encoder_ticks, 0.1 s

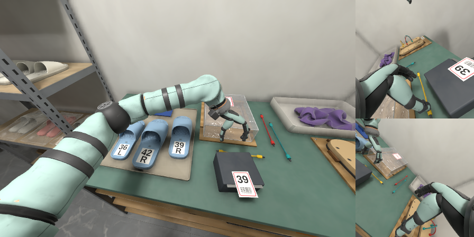R joints -28 92 88 124 142 -117 72, 333 -397 1136, 0 0 -100, 100 0 0, 81, tips 13 -10 103, 18 89 104, 3 90 105. L joints 96 28 -63 78 127 -74 14, 491 -112 956, -28 -6 -96, -22 98 0, 64, tips 13 -1 104, 18 -77 106, 4 -78 105. Torso joints 176. Base. Head 11 30. Camera 194 16 1299, 72 17 -67, 19 -98 -4
1729,3092,3045,3454,3666,715,2869,81,13,-10,103,18,89,104,3,90,105,3136,2368,1327,2936,3489,1201,2206,64,13,-1,104,18,-77,106,4,-78,105,176,0,0,2048,2177,2389

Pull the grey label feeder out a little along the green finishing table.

1729,3092,3045,3454,3666,715,2869,81,13,-10,103,18,89,104,3,90,105,3136,2372,1327,2942,3489,1201,2210,64,13,-1,104,18,-77,106,4,-77,105,176,0,0,2048,2176,2389
